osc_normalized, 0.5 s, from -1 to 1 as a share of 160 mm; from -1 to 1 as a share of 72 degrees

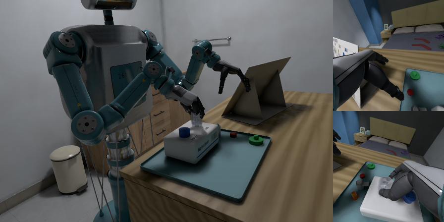R 447 -11 132, 12 46 -88, 97 -26 0, 20, tips 18 23 124, 15 71 124, 7 45 63. L 533 181 186, 28 -37 -88, -79 -61 0, 96, tips 15 12 123, 21 -106 124, 4 -106 125. Base. Camera 783 -710 406, -53 79 -31, 84 53 -8

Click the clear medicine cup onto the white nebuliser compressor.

[0.006, 0.003, 0.051, 0.004, -0.011, -0.003, 0.89, -0.012, -0.124, 0.073, -0.031, 0.126, 0.084, 0.000, 0.000, 0.000, 0.000, 0.000, 0.000, 0.000, 0.000, 0.000, -1.00, 0.000, 0.000, 0.000, 0.000, 0.000, 0.000, 0.000, 0.000, 0.000, 0.000, 0.000, 0.000]
